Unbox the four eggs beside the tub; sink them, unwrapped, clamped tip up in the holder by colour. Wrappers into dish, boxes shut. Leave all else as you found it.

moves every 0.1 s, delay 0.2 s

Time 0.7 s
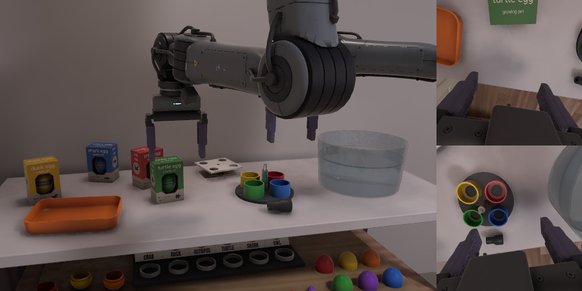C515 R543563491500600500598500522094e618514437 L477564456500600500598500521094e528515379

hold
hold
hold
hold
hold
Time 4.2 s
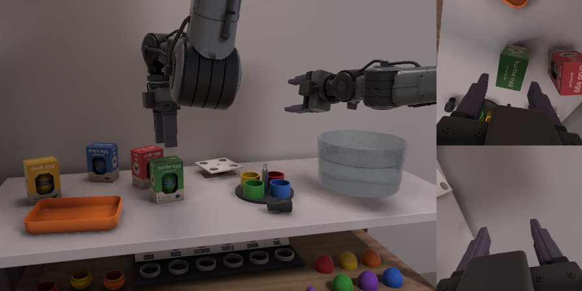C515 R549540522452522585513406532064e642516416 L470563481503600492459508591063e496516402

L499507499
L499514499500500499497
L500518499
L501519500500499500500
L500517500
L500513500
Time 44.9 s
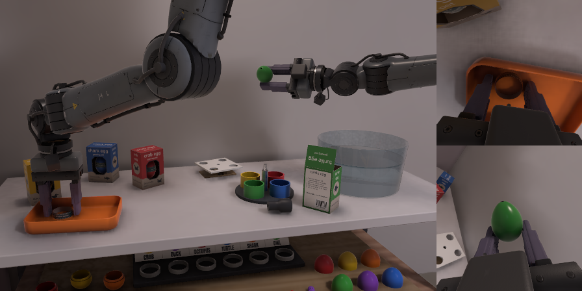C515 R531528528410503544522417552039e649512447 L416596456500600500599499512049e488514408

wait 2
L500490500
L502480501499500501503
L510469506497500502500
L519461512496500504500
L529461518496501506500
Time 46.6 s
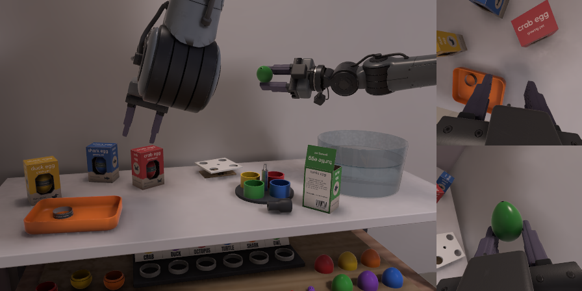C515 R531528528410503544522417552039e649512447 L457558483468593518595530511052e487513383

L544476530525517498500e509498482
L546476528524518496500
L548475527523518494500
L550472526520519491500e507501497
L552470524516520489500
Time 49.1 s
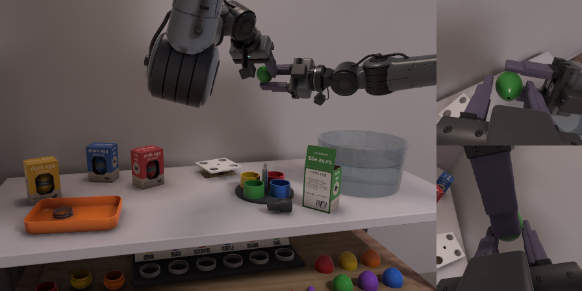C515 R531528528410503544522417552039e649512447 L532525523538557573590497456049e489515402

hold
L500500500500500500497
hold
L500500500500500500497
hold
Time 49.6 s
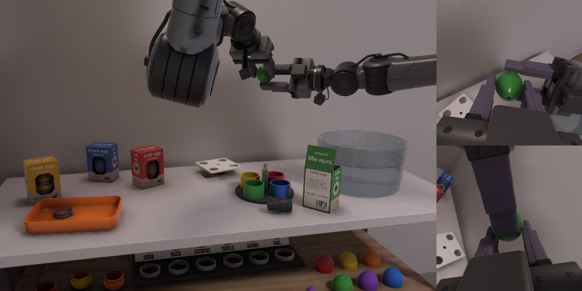C515 R531528528410503544522417552039e649512447 L532525523538557573590497456041e489515402

R500500500
hold
hold
R500500500500500500515
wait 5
R505500497
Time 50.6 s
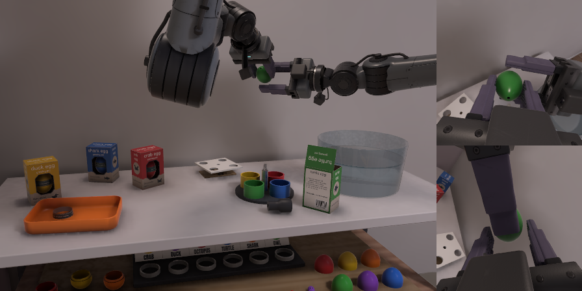C515 R531528528410503544522417552054e649512447 L532525523538557573590497456040e489515402

R514500493
R525501486499500500510
R534502477496500500500
R538507466491501500500 L499504497501500502500
R538513457484503500500 L498511491503500505500
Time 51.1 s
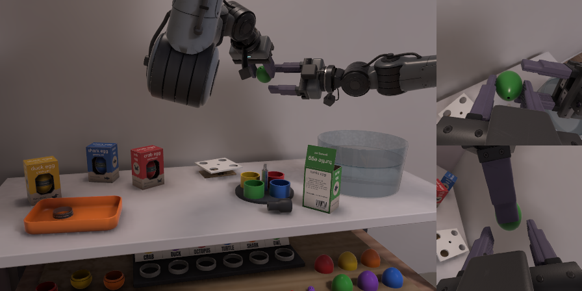C515 R539529523410504544522418553054e655511444 L532525523538557573590497456040e489515402

R535517451479504499500 L496522482504500511500
R532519448477504499500 L493535473504499518500
R531520448476504499500 L491542467497498522500
R530522447475505499500 L489544464486497521500
R528525449474506498500 L490539466479497518500e498500498
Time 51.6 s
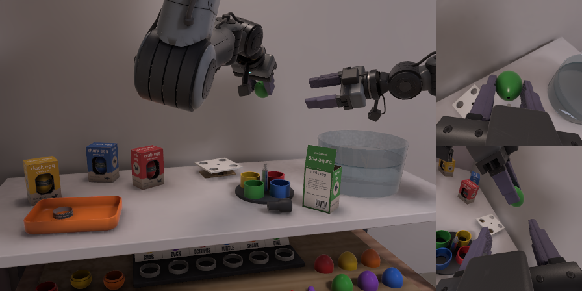C515 R557535501413519545524437574059e675504423 L530534516528559576589514456040e487514390

R525529450473507498500e516479466 L491535467475497515500e506503508
R521536452474509497500 L493533468472498512500e519506511
R515544457476512495500 L493532470471501510500
R508551465479515494500 L493533471471504508500
R502555473483518494500 L494536471472506505500
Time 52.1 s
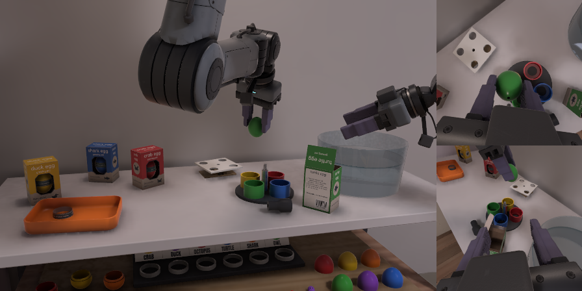C515 R573553471421546540536482592064e685493404 L525557495501591542584522450040e489514387

R498549482487517494500 L496533475476507501500
R496535490492513496500 L499527483483506499500
R496520497496508498500 L501518491491504499500
R498509499 L500507497
L499501499499501500500
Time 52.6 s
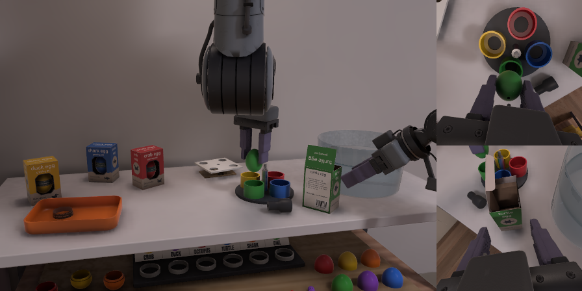C515 R573576460437563546558500581064e671496388 L523573483499600503577503436040e508517392

R501500500500500499500
R500499500
hold
hold
hold
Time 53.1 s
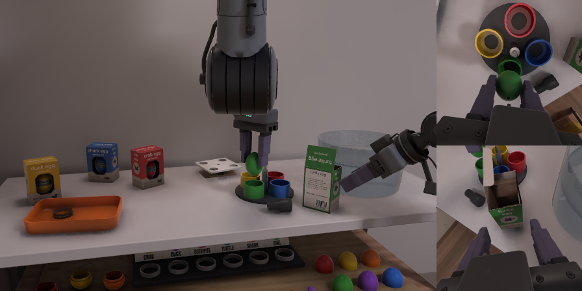C515 R573579459439565546561500579064e669497387 L523575482500600500575500434040e510517393

R495505504 L500509500500499500495
R490511508500500500495 L500518500
R487513510 L500522501
R487513510 L500521501
R488513509 L500517500
R490511507 L500511500
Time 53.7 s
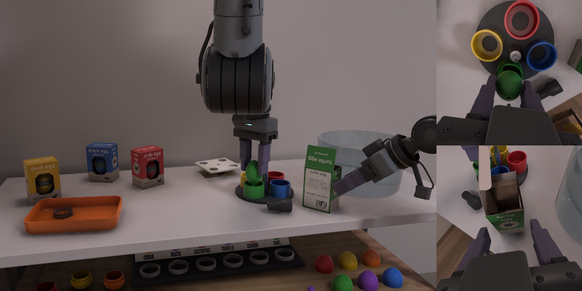C515 R569582462439564547561500579064e665501390 L523581482499600500576500435040e508517394

R495505504500500500495 L501506500
R499501501
R500500500500500500495
R500500500 L499500500500500500510
R500500500500500500495
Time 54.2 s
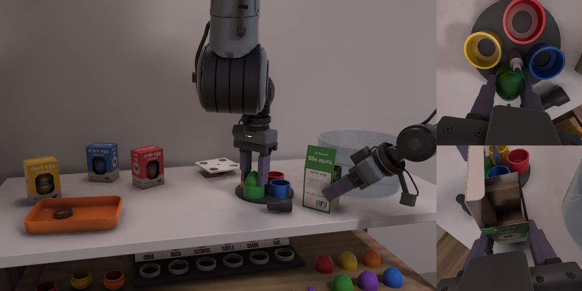C515 R565587465439564547561500579054e660504392 L523587483500600500576500435040e507517395

hold
R500500500500500500495
hold
hold
hold
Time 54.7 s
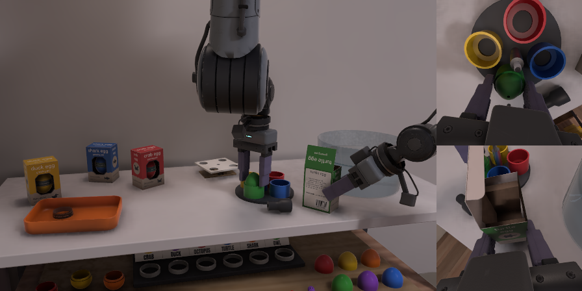C515 R565587465439564547561500579049e660504392 L523587483500600500576501435050e507517395

hold
R500490501 L500491500
R498478504501499500500 L500481500501501500514
R492467514505497500500 L501471503504506499500
R485461527509494499500 L500465505508511499500
R480463541511492496500 L500467508513516499500
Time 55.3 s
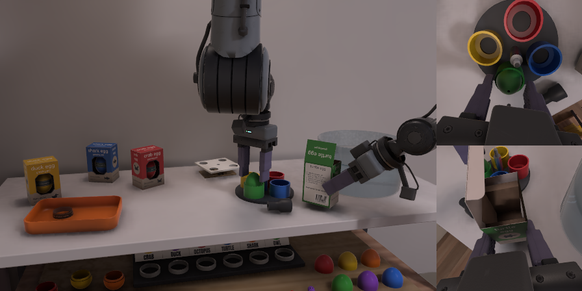C515 R565582466439564547560499580048e661503392 L523583482500600501575501434050e507517394

R479471550512492492500 L500474511516520499500
R483481556511494488500 L500478512517522500500
R488488559510496485500 L501479511518522501500
R494493561509499484500 L502479511519521501500
R498493562509501485500 L502479511519521501500
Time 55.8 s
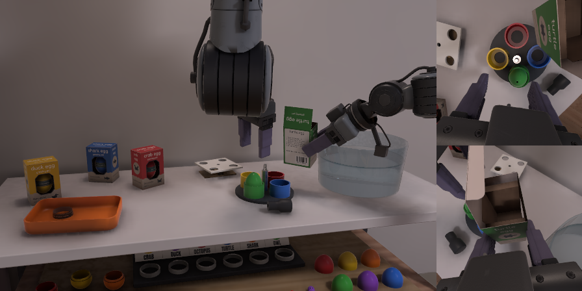C515 R555565489440562551548477584048e657510405 L523567487505597524551519416064e506516385

R497484560513501488500 L502479511519521502500
R493474556518499492500 L503479511519521503500
R484465544522494495500 L504479511519521504500e468491494
R478462532524490495500 L505478512519520505500e473492496
R481469521520491496500 L506478514518519507500e476493500
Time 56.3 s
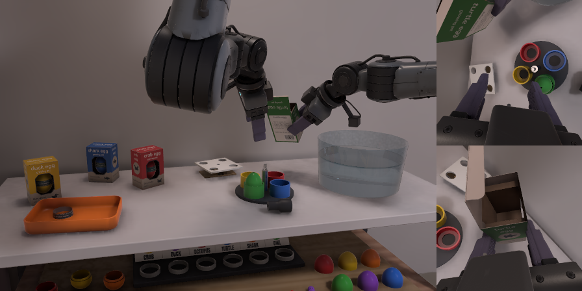C515 R552557522455561565538447576048e645516427 L524555493517583553514551415064e490513379

R486479512514493497500 L505479515517518509500e480493504
R493490505508497499500 L504484513514514507500
R498497500503499500500 L503489509509509505500
L502495504505504503500
R501500500
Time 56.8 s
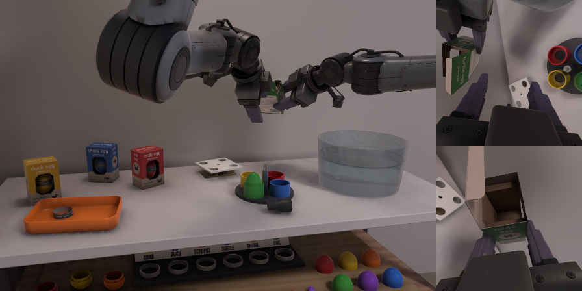C515 R543543533448541575525423559048e643515437 L527544500528567569480575436064e478509379

hold
hold
L503495508500500499500
L507491517
L510489524
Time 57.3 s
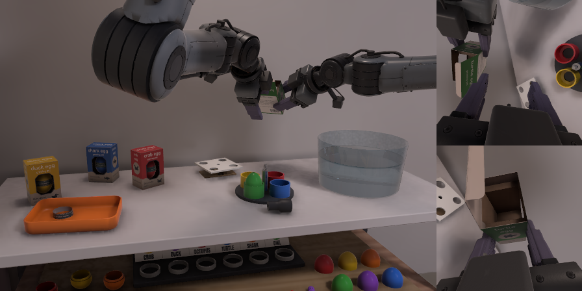C515 R543543532448541575525423559048e644515437 L528543501529564571475577441064e478509379

L512490526501500500500
L511492525
L510495523
L508498519
L506501514
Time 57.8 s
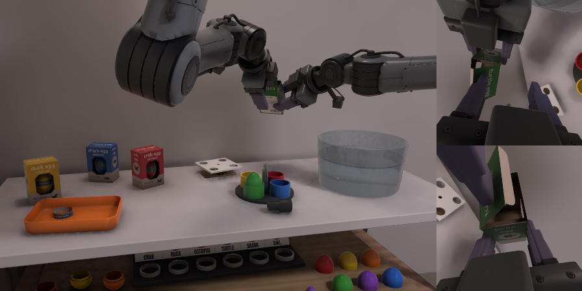C515 R544543532448541575525423559048e644515437 L533538513529563572476577441064e482512392

L504502510
L503502508
L502502505
R498499498500499500500
hold
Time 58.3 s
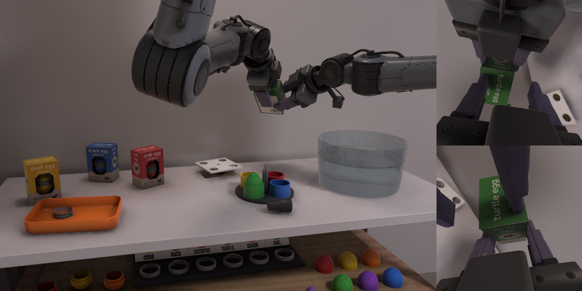C515 R544543533449541575525423559048e644515437 L536538521530563572476577442064e485513399

hold
hold
L499496502500500500500
L498491504501501499500
R499500498 L497489509504501498500
L497492512506500498497
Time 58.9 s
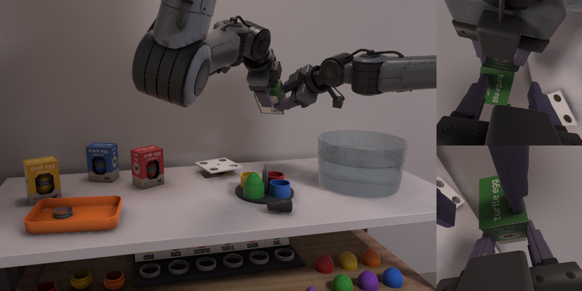C515 R544543533449542575525424560048e643515437 L536538521530563572476578442064e485513400

L499498512
R500500500 L502503509e506502505
L502503505
L501501501501500500497
L499500500
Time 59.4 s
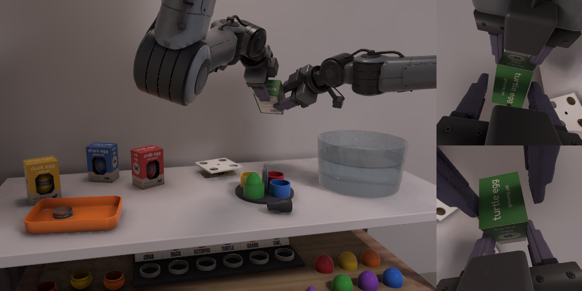C515 R543543532448541575525423559048e644515437 L535535527532558575477582447062e485514402

L499500500500500500497
hold
L500500500500500500497
hold
L501500500500500499497
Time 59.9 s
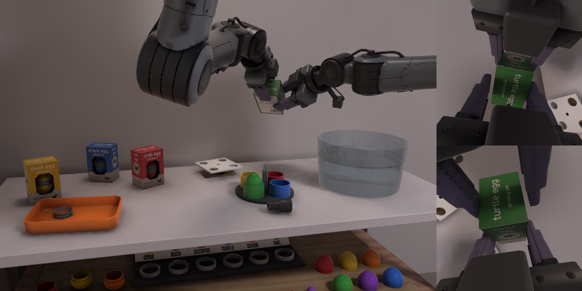C515 R543543532448541575525423560048e644515437 L535535527532557576478582447056e486514402

hold
L501499500500500500497
hold
hold
hold
